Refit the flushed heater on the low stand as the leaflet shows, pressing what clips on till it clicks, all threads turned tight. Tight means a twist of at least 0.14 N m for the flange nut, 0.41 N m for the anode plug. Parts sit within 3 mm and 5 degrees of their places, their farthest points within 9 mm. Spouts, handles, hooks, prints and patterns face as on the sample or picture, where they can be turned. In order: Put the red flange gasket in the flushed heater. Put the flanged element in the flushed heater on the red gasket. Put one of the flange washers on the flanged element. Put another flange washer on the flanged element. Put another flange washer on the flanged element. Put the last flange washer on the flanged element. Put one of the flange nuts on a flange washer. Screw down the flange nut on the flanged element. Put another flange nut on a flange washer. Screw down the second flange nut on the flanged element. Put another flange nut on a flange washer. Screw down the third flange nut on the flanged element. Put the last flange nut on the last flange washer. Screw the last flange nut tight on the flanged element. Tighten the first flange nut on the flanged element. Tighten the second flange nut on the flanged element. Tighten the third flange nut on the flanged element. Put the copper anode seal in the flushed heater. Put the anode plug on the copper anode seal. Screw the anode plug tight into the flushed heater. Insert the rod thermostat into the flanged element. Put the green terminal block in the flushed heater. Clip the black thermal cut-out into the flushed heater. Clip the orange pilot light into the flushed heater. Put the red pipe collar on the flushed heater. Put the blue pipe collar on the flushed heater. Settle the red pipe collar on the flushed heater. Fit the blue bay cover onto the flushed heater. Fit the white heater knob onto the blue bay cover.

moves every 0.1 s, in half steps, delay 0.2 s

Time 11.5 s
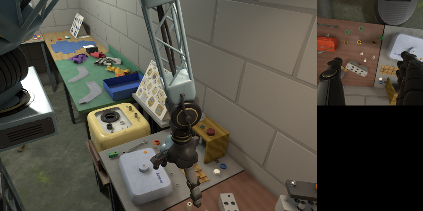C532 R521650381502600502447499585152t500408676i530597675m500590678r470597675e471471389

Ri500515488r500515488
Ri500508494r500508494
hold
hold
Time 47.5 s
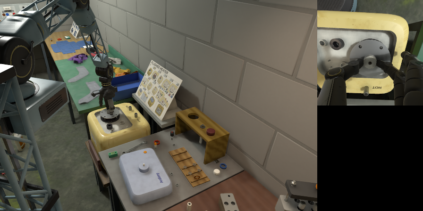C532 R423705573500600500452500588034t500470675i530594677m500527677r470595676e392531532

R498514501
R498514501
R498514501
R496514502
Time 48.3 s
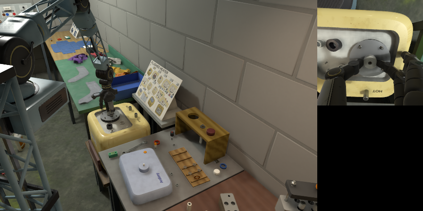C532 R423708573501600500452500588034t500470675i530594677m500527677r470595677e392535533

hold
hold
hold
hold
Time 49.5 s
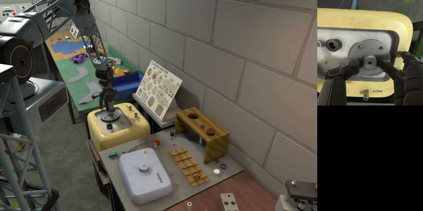C532 R423708573501600500452500588034t500470675i530594677m500527677r470595676e392535533

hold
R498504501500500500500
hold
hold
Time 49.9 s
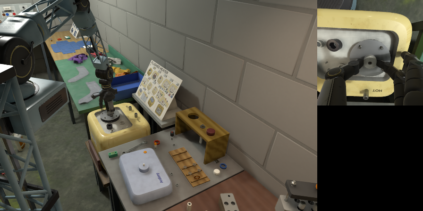C532 R423708573501600500452500588034t500470675i530594677m500527677r470595676e392534533

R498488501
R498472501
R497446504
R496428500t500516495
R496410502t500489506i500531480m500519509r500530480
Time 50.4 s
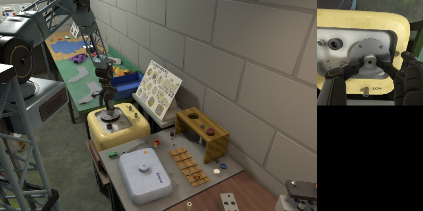C532 R423705573501600501452499588020t500477673i530594677m500520676r470595677e392531532

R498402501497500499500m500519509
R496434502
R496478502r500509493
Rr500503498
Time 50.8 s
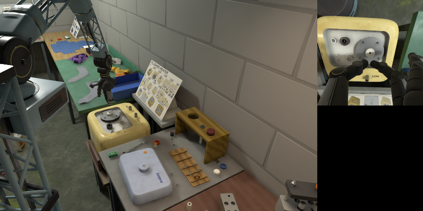C532 R423686573501600501452499588012t500480674i530616664m500515675r470615664e391515528

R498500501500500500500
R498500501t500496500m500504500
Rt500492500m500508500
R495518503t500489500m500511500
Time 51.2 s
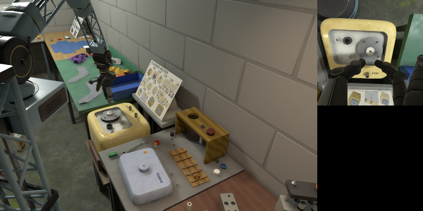C532 R423682573501600501452500588025t500475676i530625657m500523678r470625656e390512526

R495526503t500489500m500511500
R496534502
R497540504
R497548504
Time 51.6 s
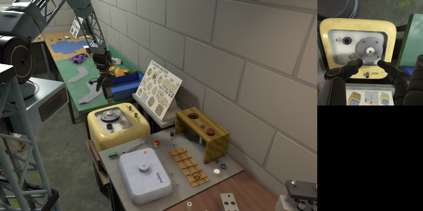C532 R423684573501600501452499588044t500466676i530625657m500533678r470625657e390513527

R496550502
R496548502498500501500
R496548502
R497544504
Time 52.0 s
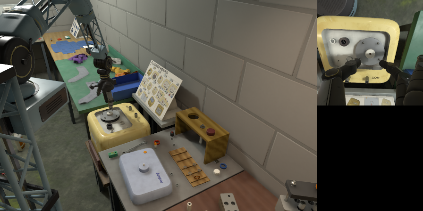C532 R423692573501600501452500588052t500462676i530625657m500537678r470625657e391520529

R497538504
R497528504
R496522500
R496514502
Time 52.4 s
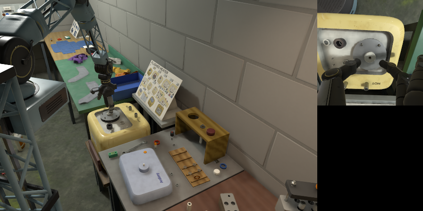C532 R423700573501600501452500588052t500461676i530625657m500537678r470625657e392527531

hold
R498506501498498501500
hold
hold
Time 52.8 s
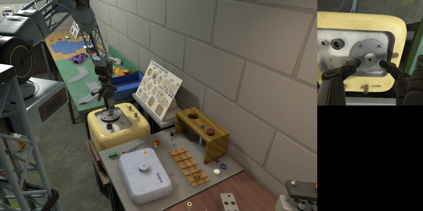C532 R423703573501600501452500588052t500461676i530625657m500537678r470625657e393529532

hold
hold
hold
R495506503
hold
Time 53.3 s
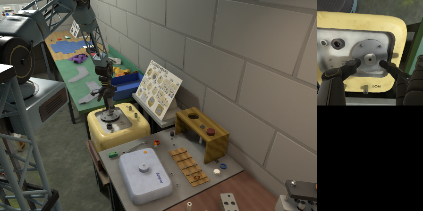C532 R423703573500600500451500587052t500461676i530625657m500537678r470625657e393529532

hold
hold
R499512503
R498522501
R496528502
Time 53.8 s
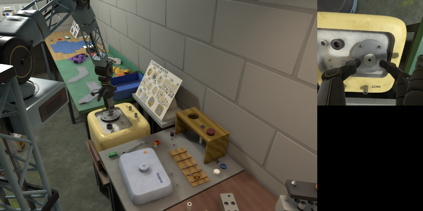C532 R422703573500600500451500587052t500461676i530625657m500537678r470625657e393530532

R496526502
R496520502
R498516501
R498512501
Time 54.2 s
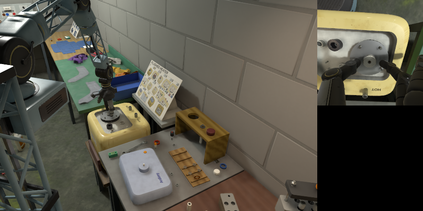C532 R422707573500600500451500587052t500461676i530625657m500537678r470625657e393533533

hold
hold
Rt500504500m500497500
Rt500507500m500493500
Rt500511500m500490500
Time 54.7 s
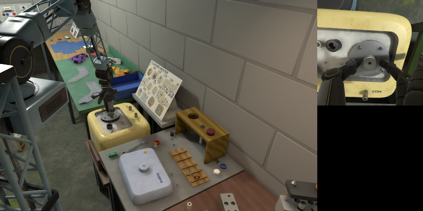C532 R422708573500600500451500587052t500462676i530625657m500537678r470625657e394534533

Rt500511500m500489500
Rt500505498i500499501m500493498r500499501
Rt500505498i500496503m500493497r500497503
Rt500509497i500495504m500488496r500495504
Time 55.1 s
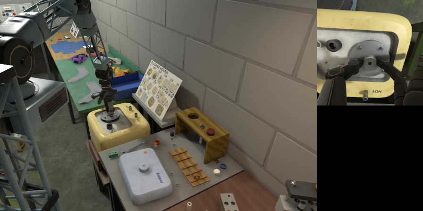C532 R422708573500600500451500587037t500469677i530625657m500529678r470625657e394534533

Rt500511498i500495504m500487497r500495504
Ri500492506m500486497r500496503
Rt500511497i500492506m500485496r500494505
Rt500512497i500492506m500484496r500493505
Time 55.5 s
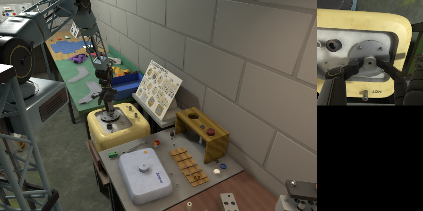C532 R422708573500600500451500587035t500470676i530620661m500528678r470619661e394534533

Rt500513496i500495504m500483495
Ri500496503m500482494
Rt500514496i500497502m500481494r500496503
Rt500515495m500479493r500495503
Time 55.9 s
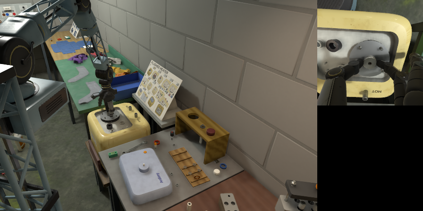C532 R422708573500600500451500587035t500470676i530611668m500528678r470612667e394534533

Rt500508498i500500499m500489497r500498501
Rt500499500i500502499m500500501r500502498
Ri500502499m500501500
Rt500499500
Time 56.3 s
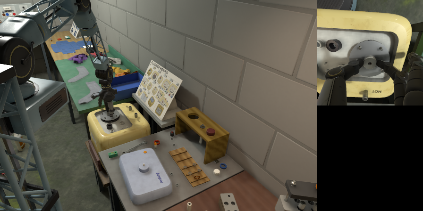C532 R422708573500600500451500587035t500470676i530609669m500528678r470608669e394534533

Rm500501500
Rt500499500m500501500
Rt500498500m500502500
hold
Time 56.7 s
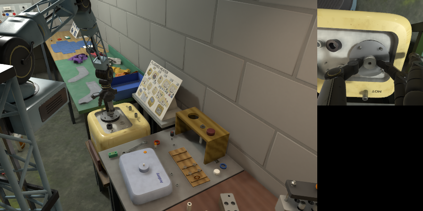C532 R422708573500600500451500587039t500468676i530611668m500529678r470612667e394534533

hold
hold
R496508502
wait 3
R498510501
R498512501t500502500i500514489m500498500r500513490
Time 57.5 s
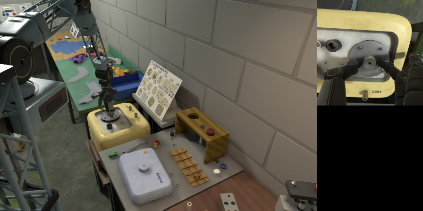C532 R422708573500600500451500587042t500466676i530611668m500531678r470612667e393535533

Rt500505500m500495500
Rt500505500m500495500
Rt500505500m500499500
Rt500502500
Rt500508498i500499501m500486496r500498502
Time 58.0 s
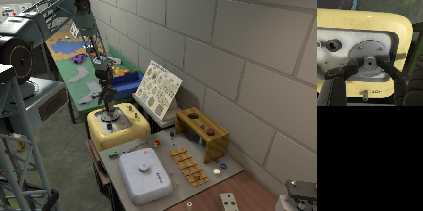C532 R422708573501600500451500587038t500468676i530624658m500529679r470624657e393535533

Rt500517495i500495504m500472490r500494505
Rt500524491i500491507m500463484r500493506
Ri500492507m500466485r500492506
Ri500492506m500465485r500492506
Ri500492506r500492506
